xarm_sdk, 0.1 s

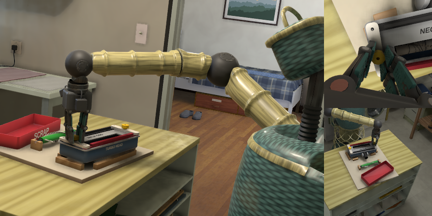R 737 194 113, 1 -3 -100, -26 -96 2, 21. Camera -547 1063 575, 70 -68 -22, -67 -73 11
arm.set_servo_cartesian([736.7, 193.8, 112.7, 178.6, -0.8, -15.2])
arm.set_gripper_position(157)

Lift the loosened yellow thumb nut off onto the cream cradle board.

arm.set_servo_cartesian([735.9, 191.9, 115.5, 176.8, -1.8, -12.1])
arm.set_gripper_position(0)
